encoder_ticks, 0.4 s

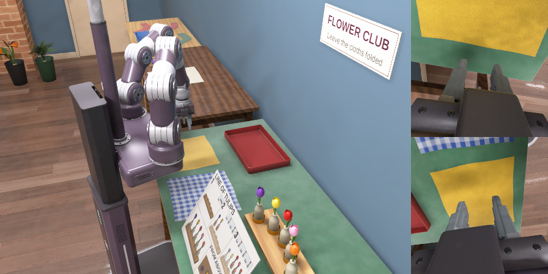R joints -54 4 44 98 0 34 156, 258 79 228, 0 0 -100, -97 22 0, 40. L joints 25 31 28 112 0 9 -128, 342 321 116, 0 0 -100, -97 23 0, 40. Torso joints 792. Base. Camera -335 -1227 1074, 40 75 -53, 87 -49 -3
1439,2090,2543,3168,2049,2434,3827,40,2333,2404,2368,3323,2045,2146,591,40,792,0,0,2048

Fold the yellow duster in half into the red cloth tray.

1461,2212,2611,3113,2054,2297,3806,40,2314,2458,2399,3298,2042,2088,608,40,793,0,0,2048
